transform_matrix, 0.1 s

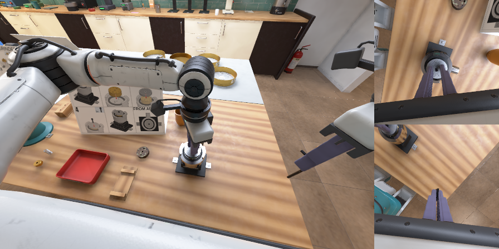R 303 -229 243, 0 0 -100, 50 -86 0, 4. L 361 32 132, 0 0 -100, 89 45 0, 20. Base. Head 10 50. Camera 146 13 513, 63 11 -77, 17 -98 0
right matrix: 0.864 0.503 0.005 0.303 0.503 -0.865 0.003 -0.229 0.006 0.000 -1.000 0.243; gripper: 0.004
left matrix: -0.453 0.891 0.002 0.361 0.891 0.453 -0.002 0.032 -0.003 0.001 -1.000 0.132; gripper: 0.020
base: 0.000 0.000 0.000
head: 0.174 0.874

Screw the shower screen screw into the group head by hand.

right matrix: 0.865 0.503 0.005 0.303 0.503 -0.865 0.003 -0.229 0.006 0.000 -1.000 0.243; gripper: 0.000
left matrix: -0.829 0.559 0.003 0.361 0.559 0.829 -0.001 0.032 -0.003 0.001 -1.000 0.133
head: 0.173 0.872
